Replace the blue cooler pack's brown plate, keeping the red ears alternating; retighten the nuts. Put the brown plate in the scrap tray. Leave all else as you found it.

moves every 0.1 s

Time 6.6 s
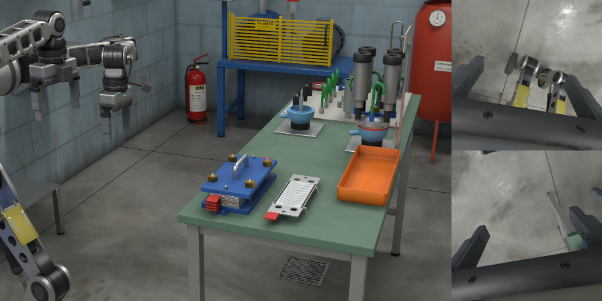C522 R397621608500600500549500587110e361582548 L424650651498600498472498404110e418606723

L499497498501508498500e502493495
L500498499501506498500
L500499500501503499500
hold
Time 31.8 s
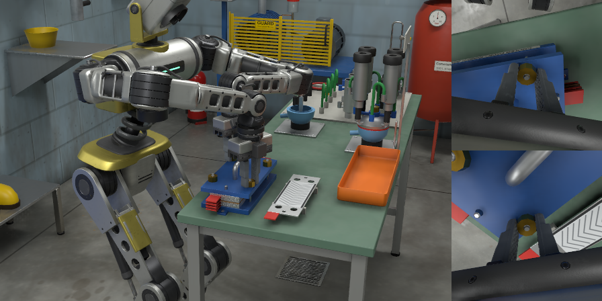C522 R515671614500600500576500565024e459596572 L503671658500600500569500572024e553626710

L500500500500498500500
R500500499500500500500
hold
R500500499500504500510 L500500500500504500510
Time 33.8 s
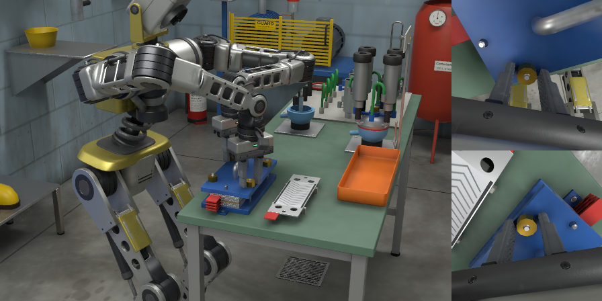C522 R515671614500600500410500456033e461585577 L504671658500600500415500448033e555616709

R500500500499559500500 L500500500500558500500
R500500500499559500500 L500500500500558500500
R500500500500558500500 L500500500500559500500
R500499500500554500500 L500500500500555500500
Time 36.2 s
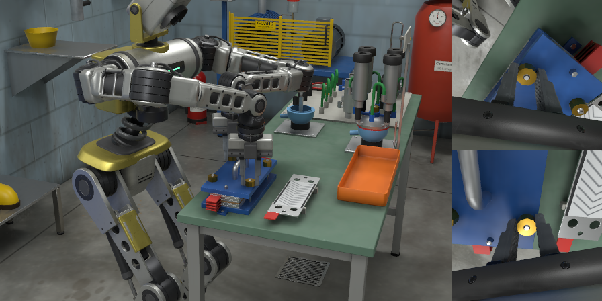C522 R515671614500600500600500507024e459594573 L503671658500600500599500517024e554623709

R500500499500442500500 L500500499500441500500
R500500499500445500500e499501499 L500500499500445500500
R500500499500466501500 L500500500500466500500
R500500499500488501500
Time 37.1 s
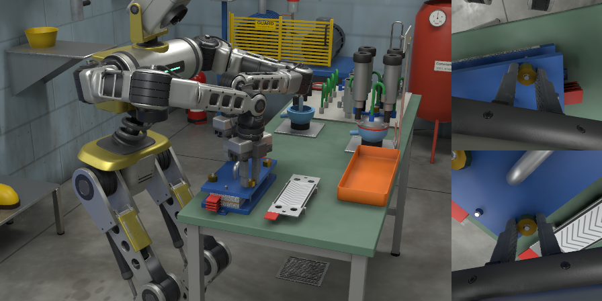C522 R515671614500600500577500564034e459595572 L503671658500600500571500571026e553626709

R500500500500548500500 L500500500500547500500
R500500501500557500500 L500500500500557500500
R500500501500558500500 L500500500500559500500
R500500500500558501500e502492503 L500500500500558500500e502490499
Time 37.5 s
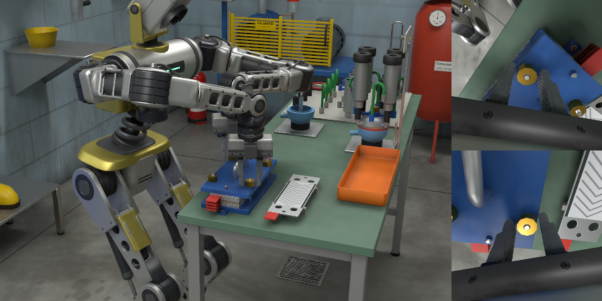C522 R515671614500600500599500489033e459594573 L503671658500600500600500499033e554623709

R500500500500559501500 L500500500500558500500
R500500500499559500500 L500499500500559500500
R500500500499558500500 L500500500500559500500
R500500500500558500500 L500500500500559500500
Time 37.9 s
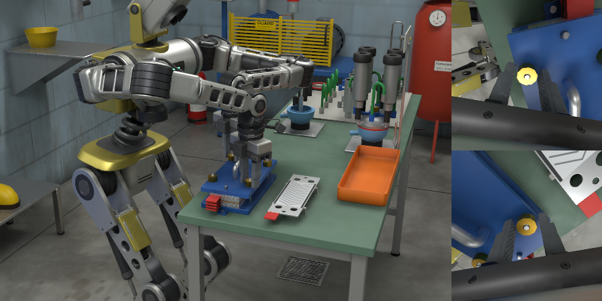C522 R515671614500600500554500416033e460591574 L503671658500600500561500421033e554620709

R500500500500559500500e501492503 L500500500500558500500
R500500500499559500500 L500500500500558500500
R500499500499558500500 L500500500500559500500
R500500500500558500500 L500500500500559500500
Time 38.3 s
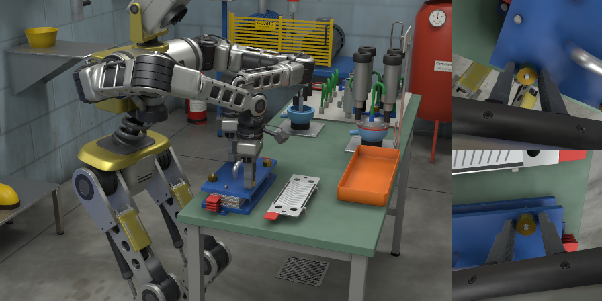C522 R515671614500600500478500402033e460588575 L503671658500600500488500401033e555617709

R500500500500559500500e501489505 L500500499500559500500
R500500500500559500500 L500500500500559500500
R500500500499559500500 L500500500500558500500
R500500500499559500500 L500500500500558500500e502492501
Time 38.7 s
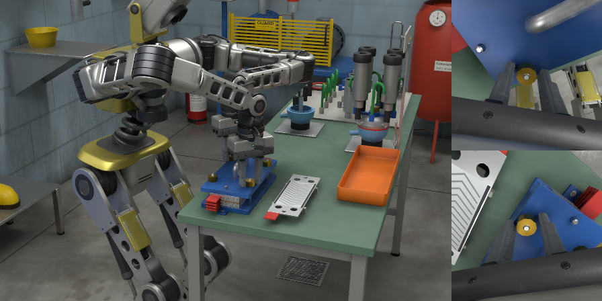C522 R515671614500600500406500467033e461584578 L503671658500600500409500458033e555615709

R500500500500558500500 L500500500500559500500
R500500500500558500500 L500500500500559500500
R500500500500555500500 L500500500500554500500
R500500500500534500500 L500500500500533500500
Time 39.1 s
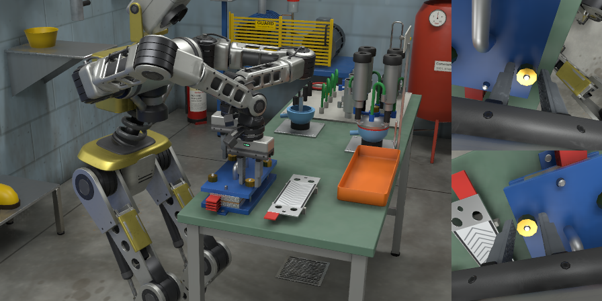C522 R515671614500600500414500551033e462579580 L503671658500600500409500542033e555613708

R500500500500507500467 L500500500500508500467
R500500500500477500500 L500500500500477500500
R500500500500453500500 L500499500500453500500
R500500500500443500500e498509494 L500499500500443500500
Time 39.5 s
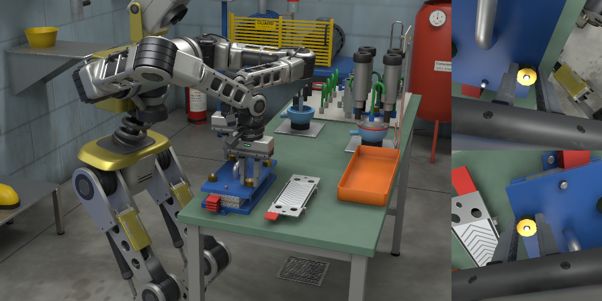C522 R515671614500600500403500526024e462581579 L503671658500600500401500517024e555614708

R500500500500441500500 L500499500499441500500
R500500500500441500500 L500499500499441500500e501502503
R500500500501441500500 L500499500500441500500
R499500500501441500500 L500500500500441500500
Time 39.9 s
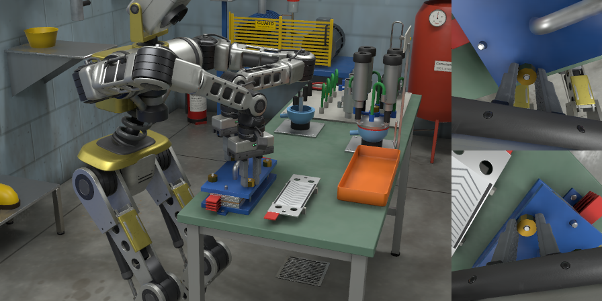C522 R515671614500600500420500441024e461586577 L504671658500600500426500433024e555615709

R499500500500442500500 L500500500500442500500
R499500500500442500500e498505497 L500500500500442500500
R499500500500441500500 L500500500500441500500
R499500500500441500500 L500500500500441500500e499503499
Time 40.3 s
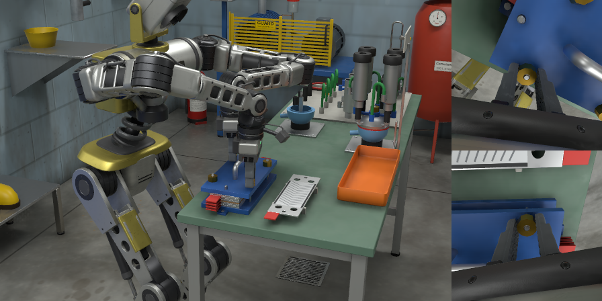C522 R515671614500600500496500400024e460589575 L504671658500600500506500400024e554618709

R499500499500441500500 L500500500500441500500
R499500499500441500500 L500500500500441500500
R499500499500442501500 L500500500500441500500
R499500499500442501500e499504498 L500500500500441500500
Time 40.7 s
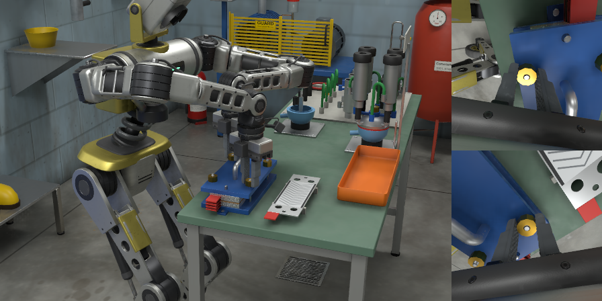C522 R515670614500600500576500435024e460593574 L504670658500600500582500442024e554621709

R499500499500441500500 L500500500500442500500
R499500499500441500500 L500500499500442500500
R499500499500442501500 L500500499500441500500
R500500499500442501500e499503499 L500500499499441500500e499504501
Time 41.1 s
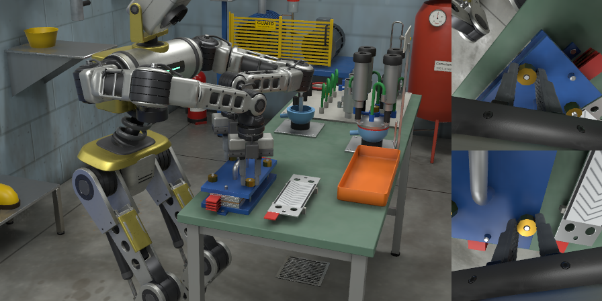C522 R515670614500600500598500518024e459595573 L503670658500600501596500528024e553624709

R500500499500445500500 L500500499499445500500
R500500499500466500500 L500500499500466500500
R500500499500488501500
L500500500500498500500
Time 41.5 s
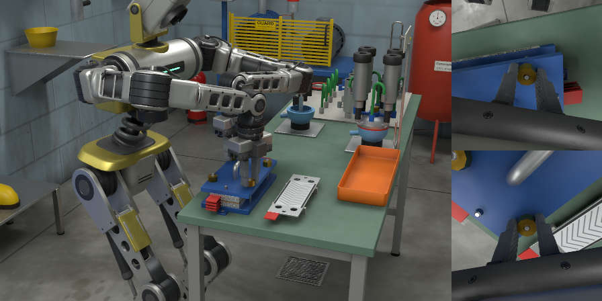C522 R515670614500600500575500566024e459596572 L503670658500600500569500572024e553625709

hold
R500500499500501500500
hold
R500500499500504500510 L500500499500504500510
R500500499500523500509 L500500499500523500509
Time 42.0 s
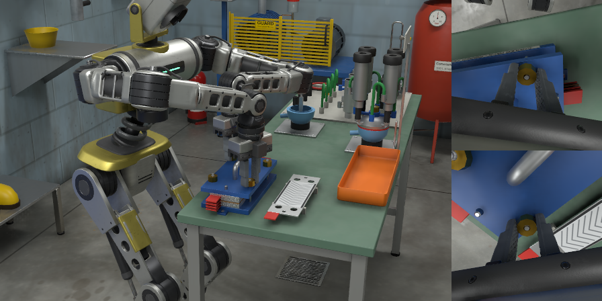C522 R515670614500600500576500565025e459596572 L503670658500600500569500572024e553625709

R500500499500544500500 L500500500500544500500
R500500500499553500500e502493503 L500500501500552500500
R500500501499553500500 L500499500500553500500
R500500501500553500500 L500500500500554500500
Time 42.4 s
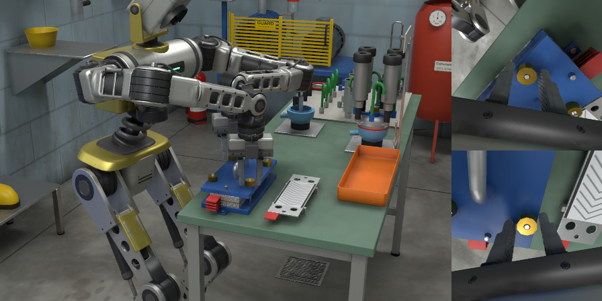C522 R515670614500600499600500496033e460594573 L503670658500600500600500506033e554623709

R500500500500554500500 L500500500500554500500
R500499500500554500500e501494502 L500500500500553500500
R500500500500553500500 L500500500500553500500
R500500500500553500500 L500500500500554500500
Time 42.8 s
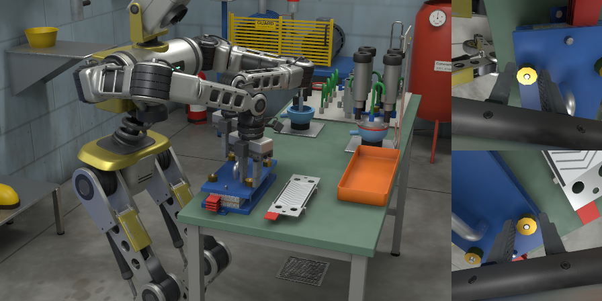C522 R515670614500600500565500424033e460592574 L503670658500600500573500431033e554620709

R500500500500554500500e501492503 L500500500500554500500
R500500500499554500500 L500500500500554500500
R500500500499553500500 L500500500500554500500
R500500500500553500500 L500500500500553500500e501491499
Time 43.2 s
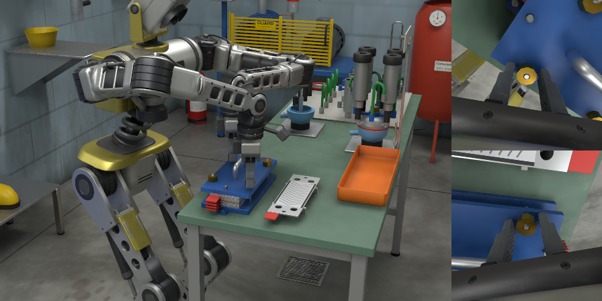C522 R515670614500600500489500401033e460589575 L503670658500600500498500400033e554618709

R500500500500554500500 L500500500500553500500
R500500500500554500500e502490505 L500500500500554500500
R500500500500553500500 L501500500500554500500
R500500500499552500500 L500500500500553500500
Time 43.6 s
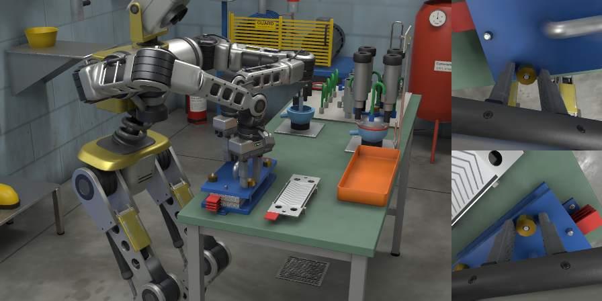C522 R515670614500600500420500440033e461585577 L503670658500600500426500433033e555615709

R500500500499547500500 L500500500500549500500
R500500500500529500500 L500499500500531500500
R500499500500507500467 L500500500500507500467
R500499500500480500500 L500500500500479500500
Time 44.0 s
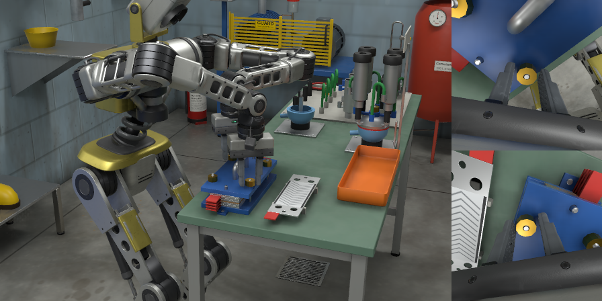C522 R515670614500600500402500480024e461583578 L503670658500600500404500473024e555614709

R499499500500459500500 L500500500500457500500
R499499500500450500500 L500499500500448500500
R499499500500447500500 L500499500500446500500
R499499500500446500500 L500499500500446500500
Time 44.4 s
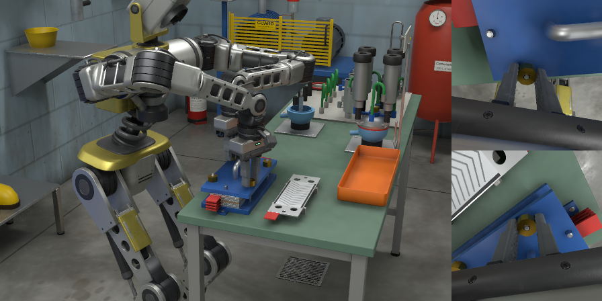C522 R515670614500600500438500422024e461587576 L504670658500600500446500416024e555616709

R499499500500446500500e499505497 L500499500500446500500e501501500
R499499500500445501500 L500499500500446500500
R499498500500445501500 L500499500500446500500
R499498499501446500500 L500498500500447500500
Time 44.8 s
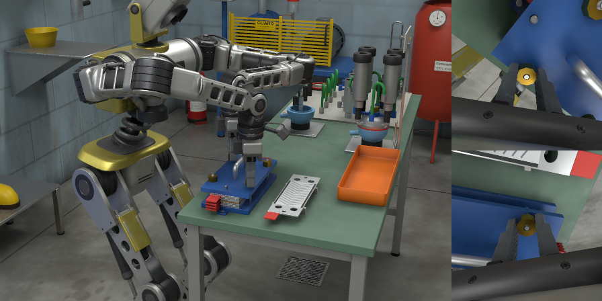C522 R515670614500600500516500401024e460590574 L504670658500600500526500403024e554618709

R499498499501447500500 L500498500500447500500
R499498499500447501500e499504498 L500498500500446500500
R499498499500446501500 L500498500500446500500
R499498499500446500500 L500498500500446500500
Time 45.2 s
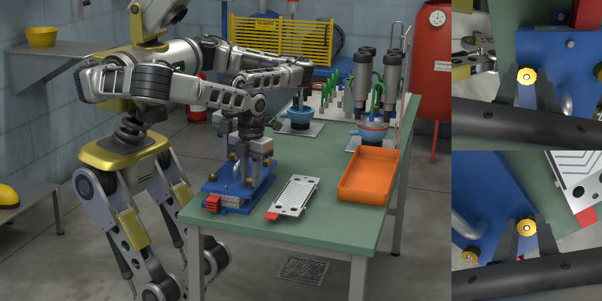C522 R515670614500600500583500444024e460593573 L503670658500600500588500453024e554621709

R499497499500447500500 L500498500500446500500
R499497499500447501500e499501499 L500497500500447500500
R499497499500446501500 L500497500500447500500
R500497499500446500500 L500497500500446500500e499501499
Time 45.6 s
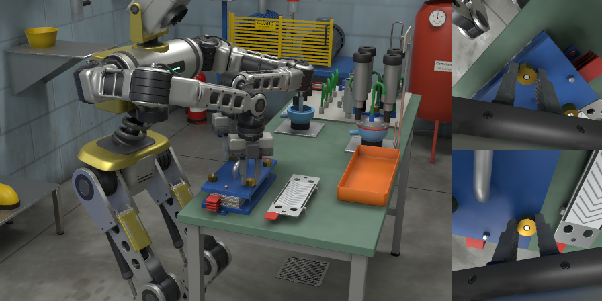C522 R515670614500600500597500523024e459595572 L503670658500600500595500532024e554623710

R500497499500450500500 L500497500500450500500
R500499499500469501500 L500499500500469500500
L500501500
hold
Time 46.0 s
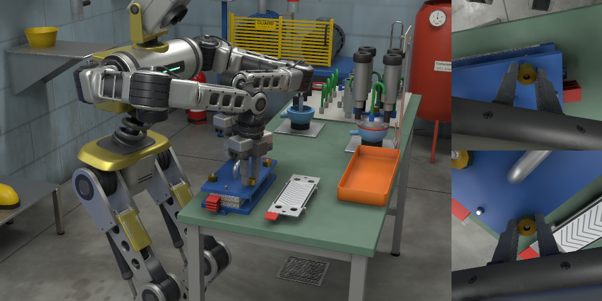C522 R515669614499600500576500565024e459596572 L504669658500600500569500572024e553624710

hold
R500497500 L500497500
R500494500 L500493500
R500488500 L500488500
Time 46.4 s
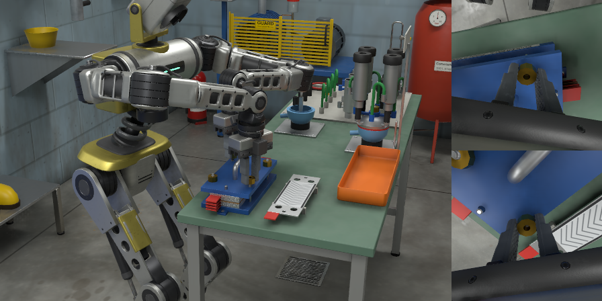C522 R515669614499600500576500565024e459595572 L504669658500600500569500572024e554623709

R500485500500503500500 L501484500500503500500
R500485499500519500500 L507484500500520500500
R501487499500537500500e499487502 L514486500500539500500e504485509
R505491498500546500500 L523492501500548500500e505479519
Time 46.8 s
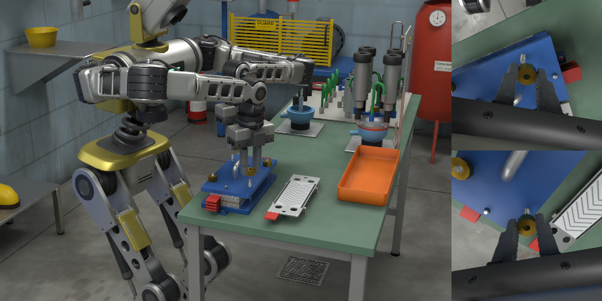C522 R515662613500600500592500540024e458591572 L507661658500600500588500548024e555618711

R509496496499549500500 L530497501500551500500e504484524
R512499495500550500500 L533499501500551500500e502494524
R513500494500549499500 L533500501500551499500e501499522
R511501494500549500500 L533500501500552499500e500499519
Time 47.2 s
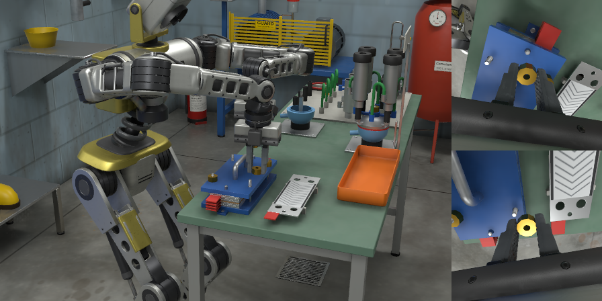C522 R520661611500600500594500467024e460589575 L521661659500600500596500473024e556614722

R510502495499550500500 L533500501500552499500e500498518
R507505497499550500500 L533500501500552500500e499497514
R504507498500549500500 L532500501500552500500e499497512
R501509498500549499500 L528504500500552500500e499500509
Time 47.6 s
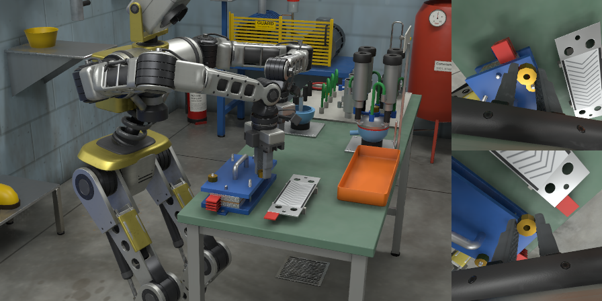C522 R523663610500600500545500411024e462587577 L535661659499600500548500412024e555613728

R500511500500549500500 L522508500500552499500e499503506
R500511501500549500500 L513515501499552499500e499504506
R500514500499546500500 L505524501499548500500
R500525500499529500500 L501533500500529500500
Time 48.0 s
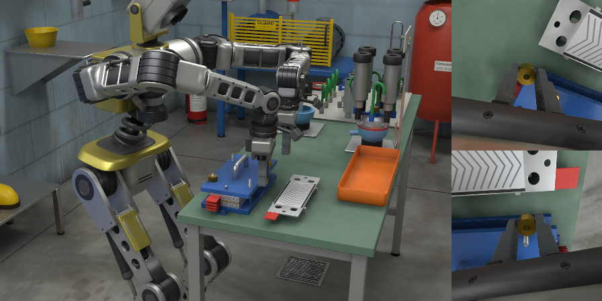C522 R523669610500600500474500404024e464587579 L542668660500600500474500403024e555615731

R500537500500510500500 L500539500500510500500
R500536500 L500536499500502500500
R500528500 L499528500
R499519500 L499519500
